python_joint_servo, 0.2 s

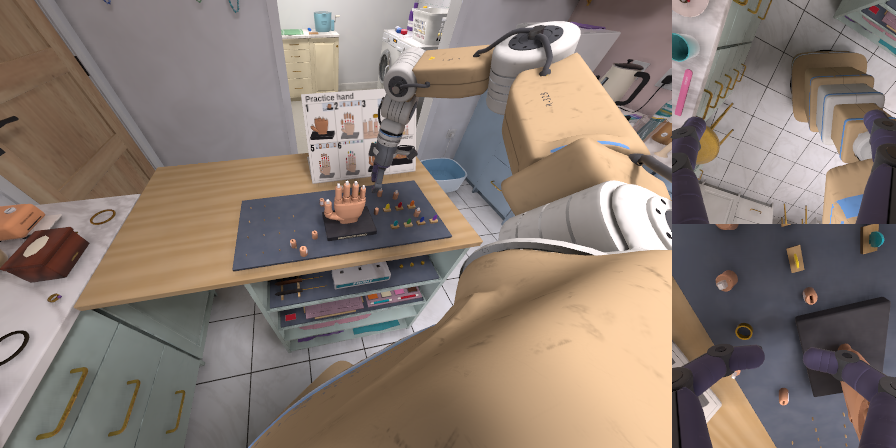R joints 117 57 -131 77 -68 22 -25, 424 -496 100, 9 10 -99, -69 72 1, 28, tips 0 -23 130, 0 22 130. L joints 159 36 -124 113 -84 52 -117, 305 298 336, 0 0 -100, 0 -100 0, 126, tips 0 75 146, 0 -74 147. Torso joints 518. Base. Head -40 48. Camera 79 -53 536, 51 -43 -74, -65 -76 0
right.servo_j([2.047, 0.998, -2.291, 1.335, -1.184, 0.376, -0.432])
right.gripper.move(0.028)
right.move_thumb(0.000, -0.023, 0.130)
right.move_index(0.000, 0.022, 0.130)
left.servo_j([2.778, 0.628, -2.166, 1.967, -1.465, 0.904, -2.048])
left.gripper.move(0.126)
left.move_thumb(0.000, 0.075, 0.146)
left.move_index(0.000, -0.074, 0.147)
torso.move(0.518)
base.move(0.000, 0.000, 0.000)
head.move(-0.703, 0.835)

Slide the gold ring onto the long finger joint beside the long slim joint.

right.servo_j([1.944, 0.987, -2.200, 1.243, -1.191, 0.346, -0.431])
left.servo_j([2.775, 0.631, -2.165, 1.972, -1.462, 0.901, -2.042])
torso.move(0.519)
